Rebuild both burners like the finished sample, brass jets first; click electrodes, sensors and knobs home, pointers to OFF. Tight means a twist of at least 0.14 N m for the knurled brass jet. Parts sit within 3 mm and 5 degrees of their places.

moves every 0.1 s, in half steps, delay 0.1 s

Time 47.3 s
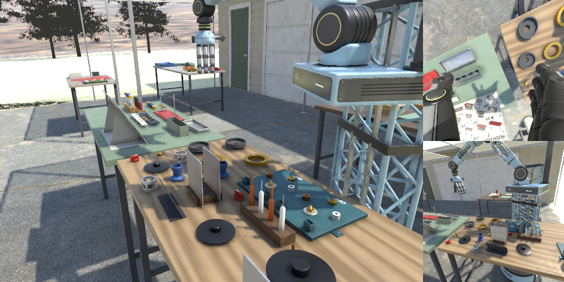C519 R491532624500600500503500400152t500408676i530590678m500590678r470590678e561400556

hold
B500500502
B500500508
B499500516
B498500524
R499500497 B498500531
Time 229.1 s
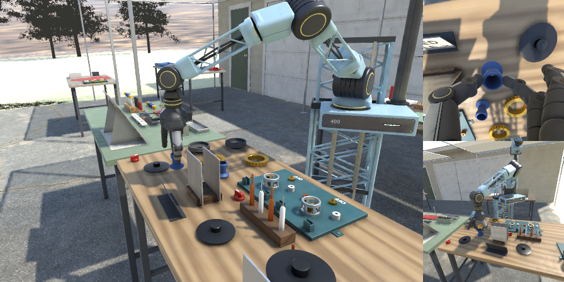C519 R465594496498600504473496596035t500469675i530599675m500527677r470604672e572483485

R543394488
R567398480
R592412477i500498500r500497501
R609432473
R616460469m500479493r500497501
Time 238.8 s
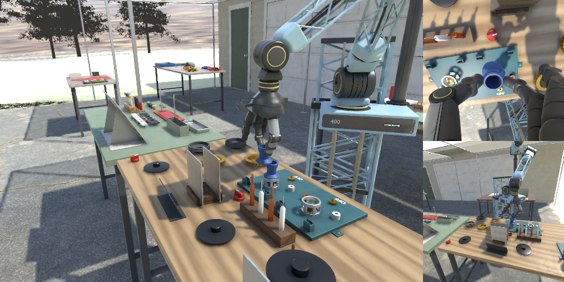C519 R543580462498600504473495596036t500469675i530595676m500528677r470594677e639448483

R583500411
R581504415
R572518427
R559534439
R537548458
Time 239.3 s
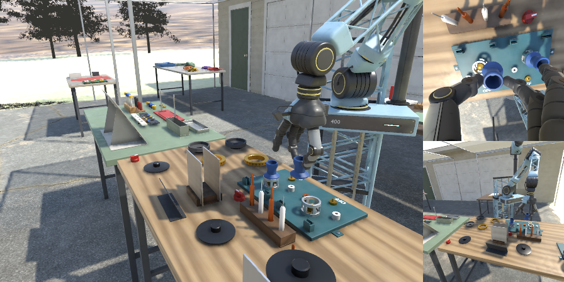C519 R565582439498600505473495596036t500469675i530595676m500528677r470594677e654451479

R522556476
R510544491
R503526499
R499510502
hold
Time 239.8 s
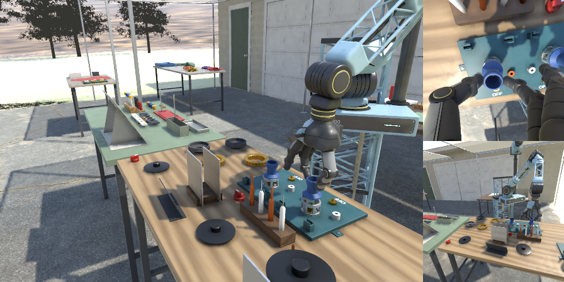C519 R571594433499600505473495596036t500469675i530595676m500528677r470594677e655457472

hold
hold
hold
R500500500
R500502500
R500506500
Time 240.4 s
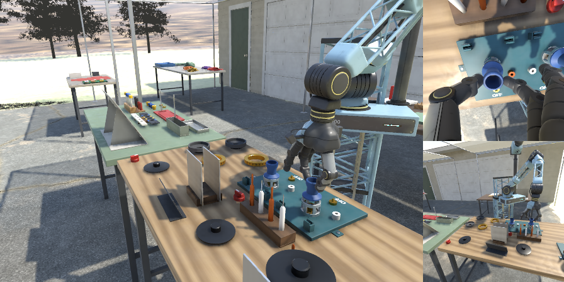C519 R571594433499600504473496596036t500469675i530595676m500528677r470594677e655457472

R498508499
R500510500
R499510502
R499510502
R500508500
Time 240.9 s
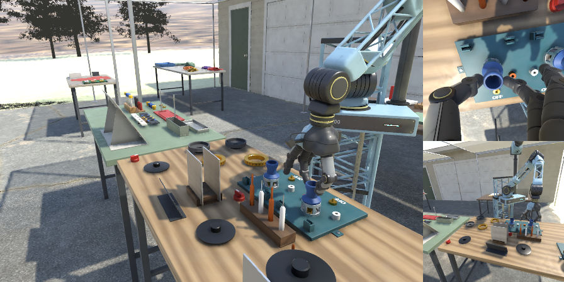C519 R570597433499600504473496596036t500469675i530595676m500528677r470594677e654459471

R500508500
R500498500
hold
hold
hold
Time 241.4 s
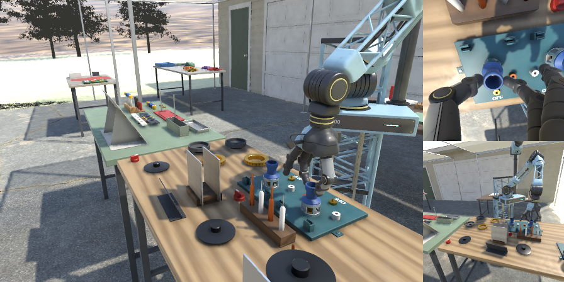C519 R570598433499600504473496596035t500469675i530595676m500528677r470594677e654459471

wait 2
R502498501
R504500501t500509497m500484495
Rt500503499m500494499
R500502500t500499500m500501500
hold
R500498500m500501500
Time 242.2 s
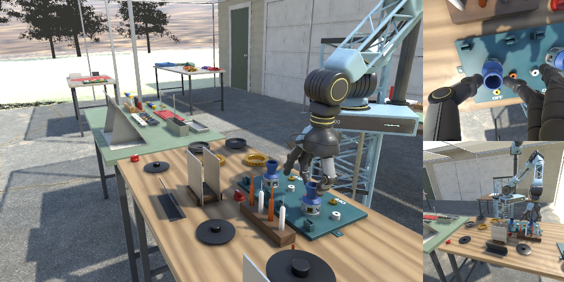C519 R571598433499600504473496596038t500468675i530595676m500529677r470594677e654459471

R500484500t500499500m500501500
R500466500t500497500m500503500
R497438501500498500500t500493500i500510495m500507500r500510495
R492416503500494500500t500501501i500530481m500499501r500531480
R474414512502484501500t500506500m500494500r500529481
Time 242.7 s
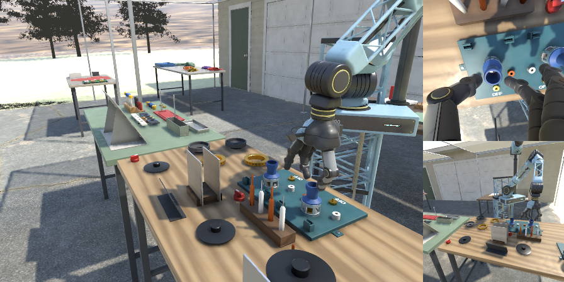C519 R570588433499600504472496596047t500464675i530600674m500534678r470599674e656453477

R455426522503470499500t500511500m500489500
R430454531503454499500t500502500m500497500r500506495
R408478540504440501500t500506499i500498501m500491498r500498502
R397494547504432501500t500502500i500501499m500499500r500500499
R394498548503430503500t500504500m500496500
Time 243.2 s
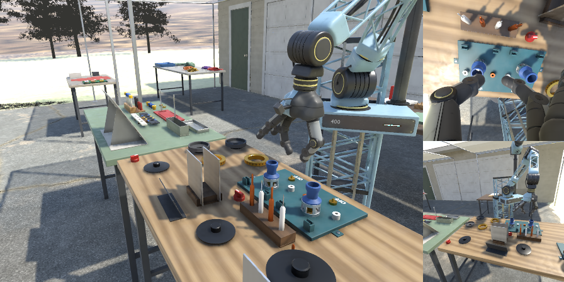C519 R556575440497600505442494581031t500471676i530623658m500526678r470624657e646448483

R396498550500430504500t500501501m500502501e426494519
R398500549500430504500t500505499i500498502m500492498r500502498
R401500546500432504500t500502500i500499500m500498500r500505496
R404500545500436504500t500503499i500499500m500496499
R408500545500438504500t500508498i500495504m500490497r500502499
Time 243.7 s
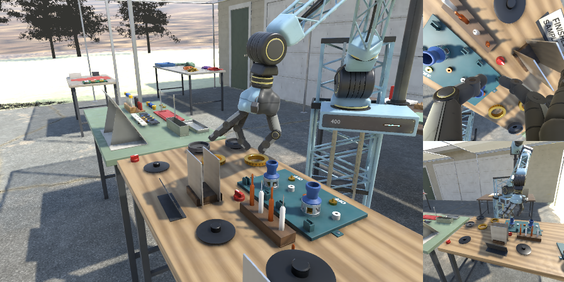C519 R528574453491600503404490528020t500476675i530623658m500519677r470620662e625446490

R409500543499440504500t500501500i500502499m500499500r500503497
R414500542499442504500t500499501m500504502
R419498538499446504500
R435498531499456504500
R454502521499470502500
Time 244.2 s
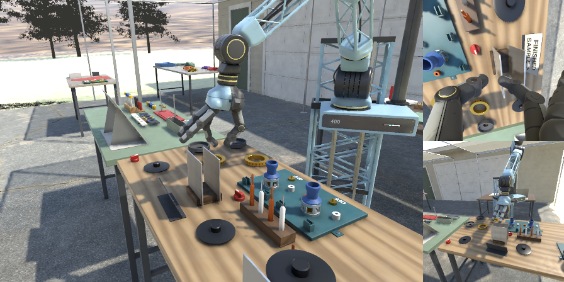C519 R504574464488599496405488473019t500478675i530625657m500520678r470624657e606447499

R474506512499482502500
R490512505
R499514502
hold
hold
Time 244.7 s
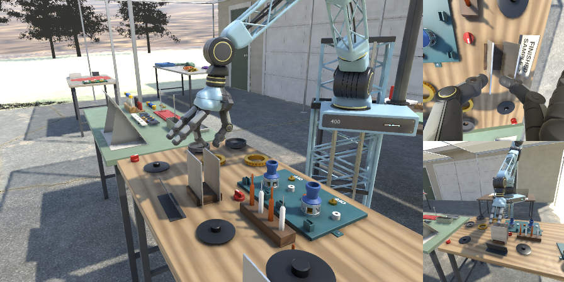C519 R497576468488599494410486458021t500477676i530625657m500521678r470624657e599448502

R502500501
hold
R501502498
R502506494500502500500
R503514493
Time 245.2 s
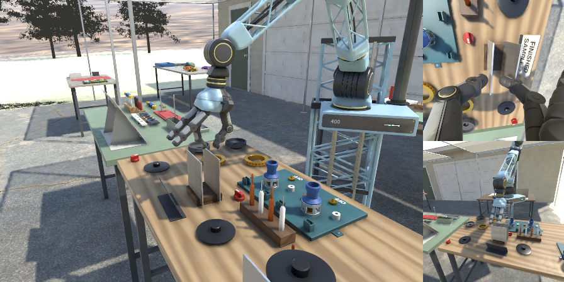C519 R497577468487599494410486458021t500477676i530625657m500521678r470624657e600448502

R502528494500502500500
R503538499t500502500m500497500
R502542501t500501500m500497499
R500538500t500513495i500498502m500479492r500496503e489516485
R500528500t500502500i500500499m500498500r500501500e494512487
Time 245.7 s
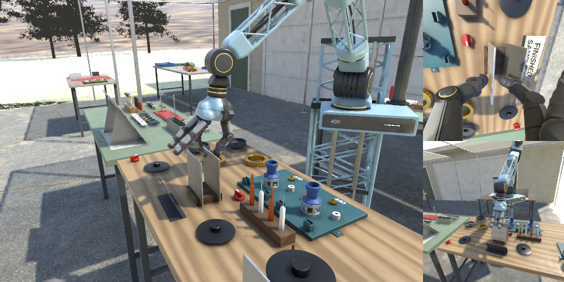C519 R498585466487599494410486460018t500478676i530625657m500519678r470624657e597451499

R501516498t500505499i500499500m500495499r500501500
Rt500513495i500497502m500483492r500496504
Rt500498501m500505502r500499501
Rt500498501i500506495m500504502r500501499
Rt500513494i500506495m500480490r500501499
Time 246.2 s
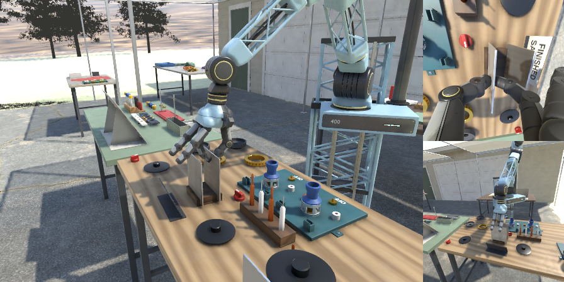C519 R498589466487599494410486460000t500485674i530616664m500509675r470621660e596453497

Rt500530484i500502498m500456470r500497502
Rt500537476i500494505m500449458r500493506
Ri500492506m500451460r500492506
Rt500536477i500492506r500495504
Ri500492506r500495503
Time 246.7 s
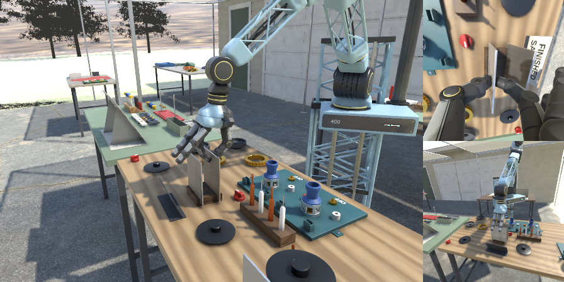C519 R498589466487599494410486460000t500488673i530616664m500507674r470614666e596453497

Rt500535478i500492505r500495503
hold
Ri500497502r500494504
Ri500495503r500494504
R502498501
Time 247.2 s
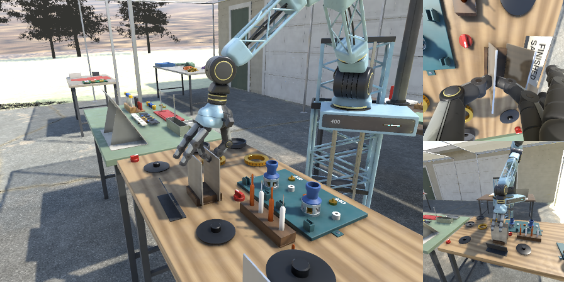C519 R498589466487599494410486460000t500488673i530606671m500507674r470607671e596453497

R502496501i500498501r500499500
Ri500499500
Ri500499500r500500499
Ri500498501r500497501
Ri500496502r500495502
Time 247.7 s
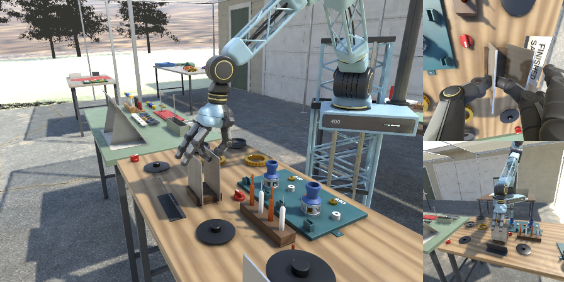C519 R498589466487599494410486460000t500488673i530601674m500507674r470602673e596453497

R500488500r500494503
R500474500
R502454501
R502436501i500498501r500498501
R515444499
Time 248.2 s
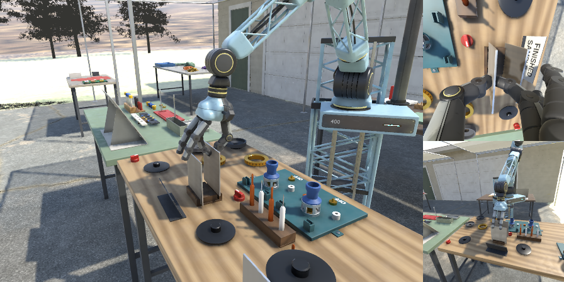C519 R498582466487599494410486460000t500488673i530598675m500507674r470596676e598451499

R532466499
R557486496502496501500
R579494495504494501500
R599498497506496500500
R609498494506496500500
